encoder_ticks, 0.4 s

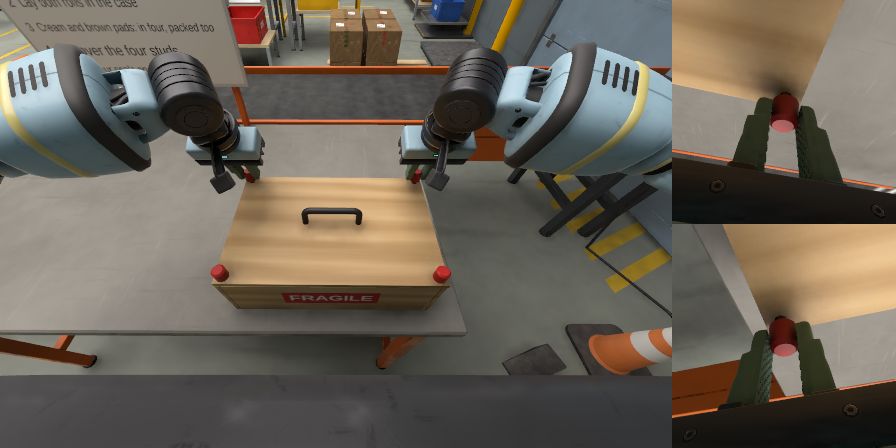R joints 119 38 -87 103 72 -85 66, 579 -168 151, 36 -1 -93, 1 100 -1, 21. L joints 121 41 -90 105 72 -81 65, 580 183 151, 39 -1 -92, 1 100 0, 21. Torso joints 391. Base. Head 0 53. Camera 194 0 486, 60 0 -80, 0 -100 0
3398,2475,1061,3217,2865,1078,2798,21,3420,2513,1028,3240,2866,1124,2785,21,391,0,0,2048,2049,2651

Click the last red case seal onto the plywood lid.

3393,2476,1059,3218,2860,1082,2800,0,3413,2514,1026,3241,2859,1129,2787,0,391,0,0,2048,2048,2651
